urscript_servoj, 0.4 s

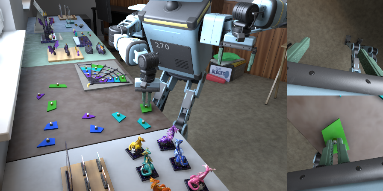R joints 116 -10 -97 58 -90 83 -146, 531 110 833, 0 0 -100, 57 -82 0, 11. L joints 34 111 11 118 116 -93 30, 368 429 1050, 0 0 -100, 0 -100 0, 110. Torso joints 370. Base. Camera 1369 626 1388, -75 -48 -46, -55 84 3
servoj([2.0292, -0.1801, -1.6853, 1.0192, -1.5714, 1.4510, -2.5501]) # right
rq_move(230) # right
servoj([0.5945, 1.9396, 0.1983, 2.0659, 2.0255, -1.6263, 0.5312]) # left
rq_move(0) # left
set_torso([0.370])
set_base([0.000, 0.000, 0.0000])

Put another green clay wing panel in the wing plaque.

servoj([2.1007, -0.0522, -1.6455, 1.2262, -1.5391, 1.5029, -2.3946]) # right
rq_move(237) # right
servoj([0.5926, 1.9415, 0.2000, 2.0663, 2.0266, -1.6252, 0.5321]) # left
